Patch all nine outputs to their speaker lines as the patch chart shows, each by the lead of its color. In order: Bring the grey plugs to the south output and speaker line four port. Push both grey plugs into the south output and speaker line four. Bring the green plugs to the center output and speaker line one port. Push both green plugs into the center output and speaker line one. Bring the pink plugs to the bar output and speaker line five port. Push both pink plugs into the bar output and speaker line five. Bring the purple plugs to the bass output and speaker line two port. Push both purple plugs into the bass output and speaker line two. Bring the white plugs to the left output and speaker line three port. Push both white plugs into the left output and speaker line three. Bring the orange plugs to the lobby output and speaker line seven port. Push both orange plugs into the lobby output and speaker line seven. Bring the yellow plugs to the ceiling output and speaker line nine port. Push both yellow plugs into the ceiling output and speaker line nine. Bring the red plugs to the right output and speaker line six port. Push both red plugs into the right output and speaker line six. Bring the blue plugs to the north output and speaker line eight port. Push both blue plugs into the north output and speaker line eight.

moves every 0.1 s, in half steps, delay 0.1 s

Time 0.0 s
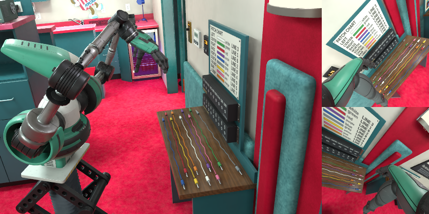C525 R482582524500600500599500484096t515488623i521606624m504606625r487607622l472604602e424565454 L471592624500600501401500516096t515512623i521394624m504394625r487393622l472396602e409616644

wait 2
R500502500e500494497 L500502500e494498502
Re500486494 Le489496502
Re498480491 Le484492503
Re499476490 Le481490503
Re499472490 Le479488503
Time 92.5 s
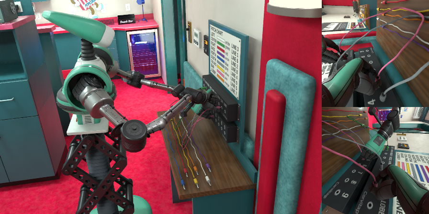C525 R555649564579561510487500599000t523537624i517557626m506544570r490540562l478539556e463630478 L551677599579560511486500599002t518465624i517443625m506455563r490457556l478458551e448642672

Rt496495500i499504499m500500501r500500501l500500501
Rt494491500i499508499m500500502r500500502l500500502
Rt491490500i498509499m500500502
Ri499507500m500500502r500500502l501500502
R497504500t497499501i499502501m500500502r500500502
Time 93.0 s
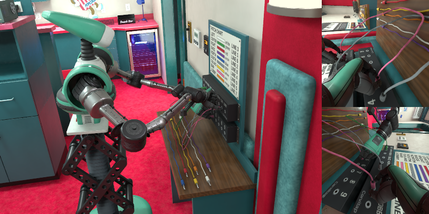C525 R555648564579561510487500599014t515526624i515566624m506544572r490540564l478539558e463630478 L551677599579560511486500599002t518465624i517443625m506455563r490457556l478458551e449642672

R483502499t500502501m500500502
R473502497t501502500l500500501
R479500497
hold
R501500502
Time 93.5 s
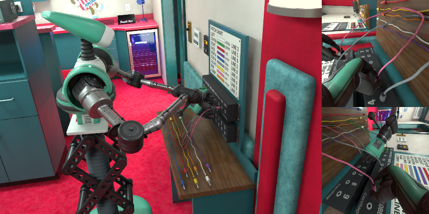C525 R551648563579561510487500599012t515528624i515566626m506543574r490540566l479539559e461630476 L551677599579560511486500599002t518465624i517443625m506455563r490457556l478458551e449642672

Rt500502500i500498500
Rt501504500i501495499
R500500500t500501500i500498500
hold
Rt500499500
hold
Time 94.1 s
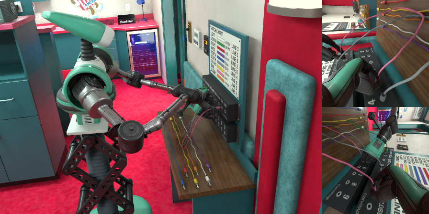C525 R551648563578561510487500599010t515529624i515564626m506543574r490540566l479539559e461630476 L551677599579560511486500599002t518465624i517443625m506455563r490457556l478458551e448642672

hold
Rt500504500i501494500
hold
Rt500504500i501494500
Rt500504500i501494500
Rt500503499i500494498
Rt501513496i502485494m500500498r500501498l500500498
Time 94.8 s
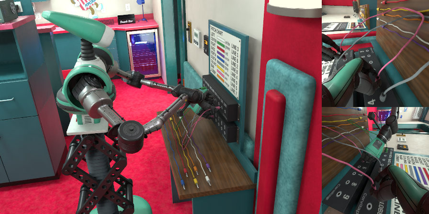C525 R551648563578561510487500599003t515533625i516558626m506544574r490540566l479539559e461630476 L551677599579560511486500599002t518465624i517443625m506455563r490457556l478458551e448642672

Rt502522491i504478489m500500497r500500497l501500497
Rt503525490i505477489m500500497
R504500499t503525490i505476489m500500497r500500497l501501497
R510500499t503525490m500500497r500500497
R516498500i505475488m500500497l500500498
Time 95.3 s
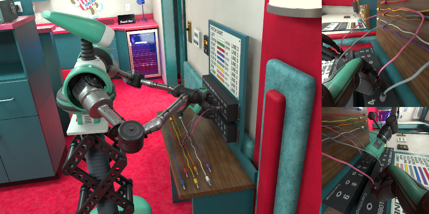C525 R551648563578561510487500599001t515534624i516556625m507544570r490540562l479540556e461630476 L551677599579560511486500599002t518465624i517443625m506455563r490457556l478458551e449642672

R520498499t502526489i505474487m500500497r500500497l500500498
R524500498m500500497l500500498
R527500498m500500497r500501497l500501498
R527500498m500500497l500501498
R524500498
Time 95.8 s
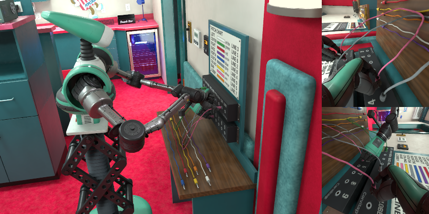C525 R554648564578562511486500599001t517535624i517557625m507544566r491540558l479540553e463630478 L551677599579560511486500599002t518465624i517443625m506455563r490457556l478458551e449642672

R520500499m500501498r499501499l500501499
R520500496
R521500497
Rt501526489i504473487m500500499r500502499
R516500497500502497500
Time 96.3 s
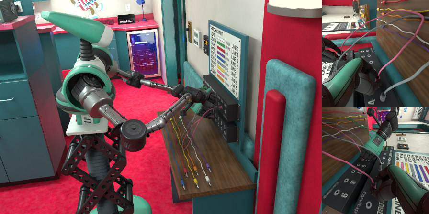C525 R555648564578562511486500599001t517535624i517557625m507545563r490542556l478542551e463630479 L550676599579560511486500599002t518465624i517443625m506455563r490457556l478458551e449642672

R510502499
R504502499
R502502499
hold
R507500499
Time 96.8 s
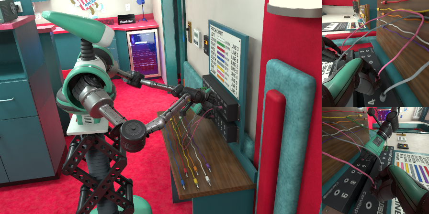C525 R554648564579561510487500599001t516535624i517557625m507545563r490543556l478542551e462630478 L551677599579560511486500599002t518465624i517443625m506455563r490457556l478458551e449642672

R508500501
Lt505475489
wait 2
Rt501514496i502486495 Lt502487496i501513495
Rt500501500i500499500 Lt499500500i500500501
Rt500499500i500501500 Lt500501500i500499500
Rt499499500i499501500 Lt501501500i501498500
Rt500498499i500502499 Lt500501499i500498499
